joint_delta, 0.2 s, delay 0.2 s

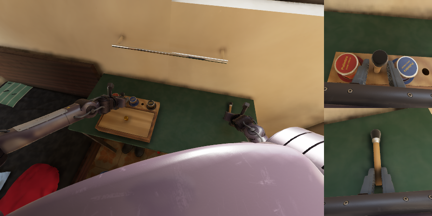R joints -40 29 21 101 -9 -35 54, 351 -532 17, 52 -38 -77, -59 -81 0, 13. L joints 62 39 -98 85 -13 -22 85, 615 84 86, 61 -36 -70, -51 -86 0, 36. Torso joints 809. Base. Camera 119 -20 724, 49 -14 -86, -27 -96 0

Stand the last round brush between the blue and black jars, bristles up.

R488500519524482487511487 L515525487539499490510500 T501 B500500500
